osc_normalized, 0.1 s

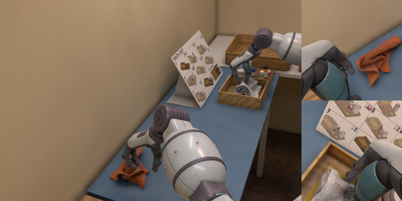R 575 -595 890, -14 1 -99, 99 -7 -14, 3, tips 21 37 154, 35 61 154, 5 61 155. L 759 193 940, 0 0 -100, -100 0 0, 52, tips 21 -22 153, 30 -94 155, 6 -94 155. Camera 343 943 1693, 38 -77 -50, -91 -40 -8

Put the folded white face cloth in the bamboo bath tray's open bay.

[-0.004, -0.005, -0.020, 0.000, 0.000, 0.000, 1.00, 0.000, 0.000, 0.000, 0.000, 0.000, 0.000, 0.000, 0.000, 0.000, 0.000, 0.000, 0.000, 0.000, 0.000, 0.000, 0.13, 0.000, 0.000, 0.000, 0.000, 0.000, 0.000, 0.000, 0.000, 0.000]
